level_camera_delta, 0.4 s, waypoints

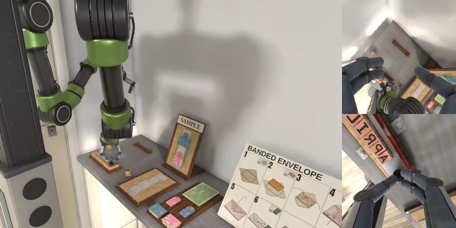R -290 674 1132, 1 100 -1, 97 0 25, 5, tips 0 -11 146, 12 12 147, -12 10 147. L -242 391 1317, 20 94 28, 97 -14 -22, 51, tips 0 34 131, 12 -33 133, -12 -33 133. Base. Camera 727, 0 36 93, 100 0 0

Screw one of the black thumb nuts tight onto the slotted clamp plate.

R500503500500528500495t500519490i500485493m500486493 L500500500500500500499t500500500i500500500m500500500
